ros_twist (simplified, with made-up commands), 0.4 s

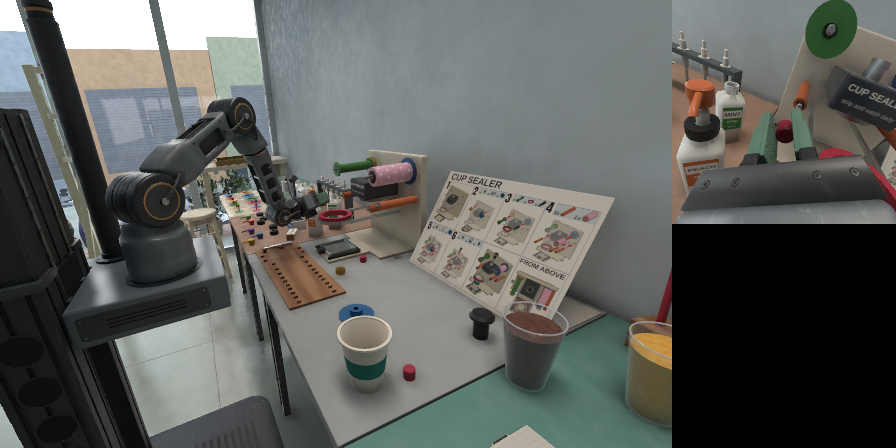R 577 281 173, 97 25 7, 19 -86 48, 21. Base. Camera 151 -766 452, 39 87 -32, 90 -43 -7

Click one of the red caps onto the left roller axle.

twist: {linear: {x: 0.063, y: -0.012, z: 0.017}, angular: {x: -0.01, y: -0.35, z: -0.29}}
gripper: {position: 0.011}
cmd_vel: {linear: {x: 0.000, y: 0.000}, angular: {z: 0.000}}
